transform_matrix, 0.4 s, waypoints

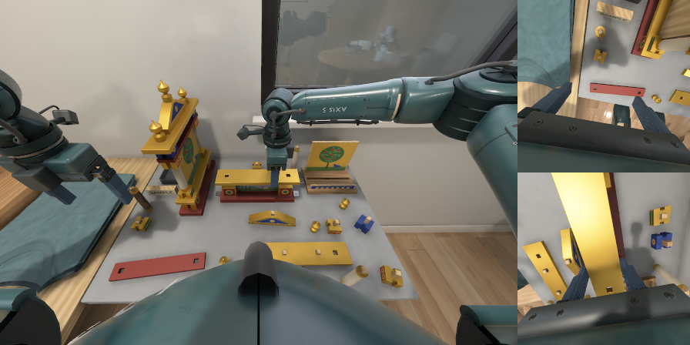R 464 -44 119, 0 0 -100, 100 0 0, 55. L 319 329 206, 0 0 -100, 0 -100 0, 110. Base. Head 0 46. Camera 110 0 492, 70 0 -72, 0 -100 0
right matrix: -0.004 1.000 -0.002 0.464 1.000 0.004 -0.004 -0.044 -0.004 -0.002 -1.000 0.119; gripper: 0.055
left matrix: 1.000 0.002 0.001 0.319 0.002 -1.000 -0.001 0.329 0.001 0.001 -1.000 0.206; gripper: 0.110
base: 0.000 0.000 0.000
head: -0.001 0.798

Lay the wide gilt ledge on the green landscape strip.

right matrix: -0.004 1.000 0.002 0.482 1.000 0.004 -0.002 -0.044 -0.002 0.002 -1.000 0.105; gripper: 0.046
